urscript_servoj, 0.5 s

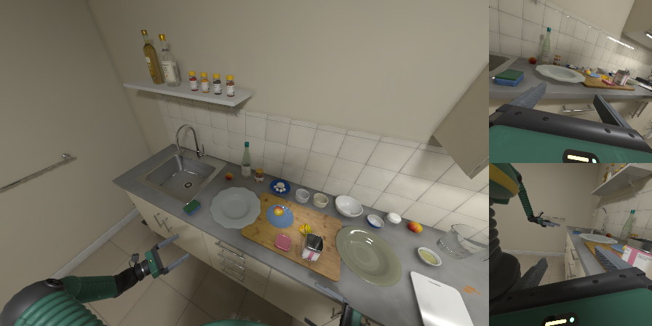R joints 84 82 20 111 33 65 -11, 313 -224 86, 43 90 -7, 86 -38 34, 110. L joints 77 81 18 93 60 71 16, 443 368 85, 74 -66 -11, -67 -75 2, 110. Torso joints 798. Base. Head 8 38. Camera 117 13 888, 78 11 -62, 14 -99 0
servoj([1.4742, 1.4328, 0.3437, 1.9347, 0.5843, 1.1313, -0.1833]) # right
rq_move(0) # right
servoj([1.3430, 1.4144, 0.3116, 1.6238, 1.0469, 1.2430, 0.2707]) # left
rq_move(0) # left
set_torso([0.798])
set_base([0.000, 0.000, 0.0000])
set_head([0.1408, 0.6647])

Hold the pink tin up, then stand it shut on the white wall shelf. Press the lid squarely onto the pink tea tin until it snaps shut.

servoj([1.4353, 1.3724, 0.3675, 1.9142, 0.6097, 1.1539, -0.1032]) # right
servoj([1.2280, 1.2579, 0.3589, 1.7656, 1.0326, 1.1287, 0.2609]) # left
set_base([0.000, 0.000, -0.0002])
set_head([0.1388, 0.6649])
